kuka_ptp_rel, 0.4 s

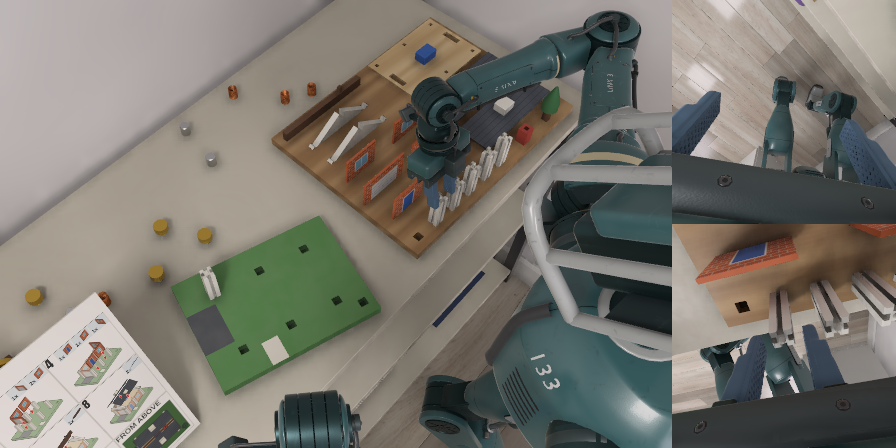R joints 106 99 -113 134 -86 91 68, 241 -359 105, -18 11 -98, -56 -83 0, 34. L joints 102 52 -78 123 -72 104 -106, 350 187 261, 0 0 -100, 0 -100 0, 110. Torso joints 370. Base. Camera 295 368 1114, 10 -53 -84, -98 -18 0

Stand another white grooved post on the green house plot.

R: PTP_REL {A1 -3.58, A2 -1.08, A3 -3.00, A4 -1.08, A5 -3.74, A6 -5.43, A7 -0.49}
